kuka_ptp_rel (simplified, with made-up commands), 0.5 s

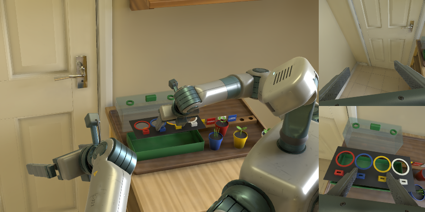R joints 69 46 -73 127 -136 114 104, 595 -299 130, 46 -37 -81, -60 -80 2, 82. L joints 17 103 19 144 84 -60 -130, 483 346 441, 82 -18 -54, -25 -97 -6, 128. Torso joints 719. Base. Camera -250 1006 1248, 47 -69 -56, -81 -59 5

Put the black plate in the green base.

R: PTP_REL {A1 3.89, A2 0.63, A3 -9.00, A4 -1.05, A5 0.05, A6 -5.40, A7 4.16}
R: GRIP(76.9)
L: PTP_REL {A1 0.06, A2 -0.09, A3 -0.05, A4 -0.10, A5 0.07, A6 -0.05, A7 -0.16}
